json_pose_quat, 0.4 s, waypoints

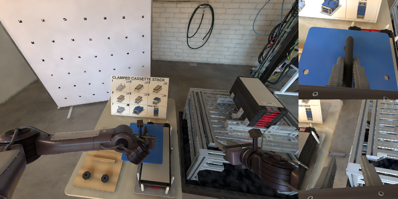R 442 -287 217, 75 16 -65, 21 -98 0, 41. L 498 60 143, 73 -1 -68, -2 -100 0, 14. Base. Camera 139 6 721, 74 6 -67, 8 -100 0
{"right": {"position": [0.442, -0.287, 0.217], "rotation": [0.044, -0.902, -0.093, -0.418], "gripper": 0.041}, "left": {"position": [0.498, 0.060, 0.143], "rotation": [0.002, 0.917, -0.008, 0.398], "gripper": 0.014}, "base": [0.000, 0.000, 0.000]}

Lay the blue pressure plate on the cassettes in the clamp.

{"right": {"position": [0.441, -0.287, 0.217], "rotation": [0.044, -0.902, -0.093, -0.419]}, "left": {"position": [0.492, -0.003, 0.130], "rotation": [0.004, 0.917, -0.008, 0.398], "gripper": 0.000}}
